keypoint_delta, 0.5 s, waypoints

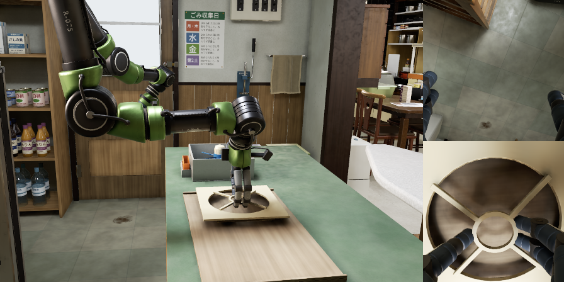R 76 386 963, 0 100 -2, 15 -2 -99, 45, tips 0 -31 145, 12 32 147, -12 31 146. L -269 360 1703, 0 100 0, -93 0 -37, 126, tips 0 75 145, 12 -74 147, -12 -74 147. Base. Camera 427, 0 24 97, 100 -2 0

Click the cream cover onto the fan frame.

R493407556501499485497500515t500510498i500490498m500492499 L500500500 B500500500
